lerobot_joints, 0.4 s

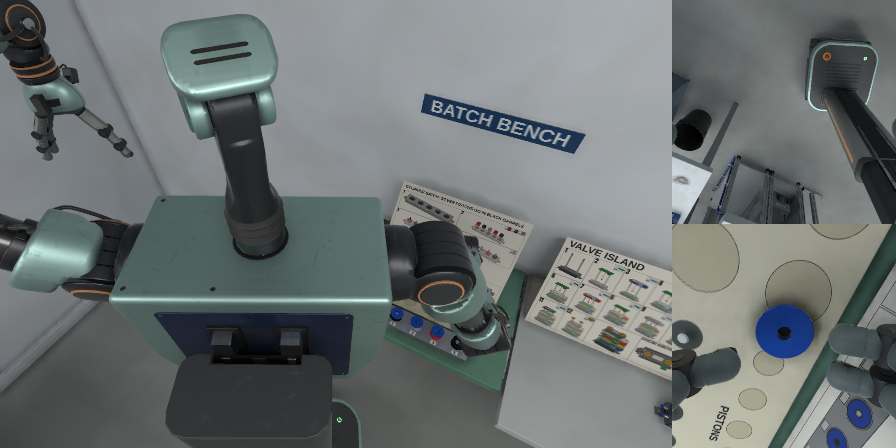R joints 0 30 75 32 -77 -5, 396 -454 843, 0 0 -100, 100 -5 0, 46, tips 0 -32 130, 12 31 131, -12 31 131. L joints 18 131 117 -46 90 -70, 338 392 1446, 0 0 -100, 0 -100 0, 126, tips 0 75 145, 12 -74 147, -12 -74 147. Torso joints 903. Base. Camera -235 -92 1882, 66 0 -75, 0 -100 1
{"right_j1.pos": -0.3, "right_j2.pos": 30.3, "right_j3.pos": 74.9, "right_j4.pos": 31.6, "right_j5.pos": -76.6, "right_j6.pos": -5.1, "right_grip.pos": 36, "right_thumb_x.pos": 0.0, "right_thumb_y.pos": -32.1, "right_thumb_z.pos": 129.7, "right_index_x.pos": 11.5, "right_index_y.pos": 31.1, "right_index_z.pos": 130.7, "right_middle_x.pos": -11.5, "right_middle_y.pos": 31.0, "right_middle_z.pos": 130.9, "left_j1.pos": 18.2, "left_j2.pos": 131.1, "left_j3.pos": 116.9, "left_j4.pos": -45.6, "left_j5.pos": 89.7, "left_j6.pos": -70.1, "left_grip.pos": 100, "left_thumb_x.pos": 0.0, "left_thumb_y.pos": 75.2, "left_thumb_z.pos": 145.4, "left_index_x.pos": 11.5, "left_index_y.pos": -74.1, "left_index_z.pos": 146.5, "left_middle_x.pos": -11.5, "left_middle_y.pos": -74.1, "left_middle_z.pos": 146.5, "t1.pos": 902.5, "forward.pos": 0.0, "left.pos": 0.0, "turn_left.pos": 0.0}

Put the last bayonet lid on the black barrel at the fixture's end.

{"right_j1.pos": 0.5, "right_j2.pos": 29.6, "right_j3.pos": 73.0, "right_j4.pos": 30.9, "right_j5.pos": -75.9, "right_j6.pos": -6.0, "right_grip.pos": 37, "right_thumb_x.pos": 0.0, "right_thumb_y.pos": -32.7, "right_thumb_z.pos": 129.8, "right_index_x.pos": 11.5, "right_index_y.pos": 31.1, "right_index_z.pos": 130.6, "right_middle_x.pos": -11.5, "right_middle_y.pos": 30.7, "right_middle_z.pos": 130.7, "left_j1.pos": 18.1, "left_j2.pos": 131.2, "left_j3.pos": 116.9, "left_j4.pos": -45.6, "left_j5.pos": 89.7, "left_j6.pos": -70.1, "left_grip.pos": 100, "left_thumb_x.pos": 0.0, "left_thumb_y.pos": 75.2, "left_thumb_z.pos": 145.4, "left_index_x.pos": 11.5, "left_index_y.pos": -74.1, "left_index_z.pos": 146.5, "left_middle_x.pos": -11.5, "left_middle_y.pos": -74.1, "left_middle_z.pos": 146.5, "t1.pos": 902.5, "forward.pos": 0.0, "left.pos": 0.1, "turn_left.pos": 0.0}
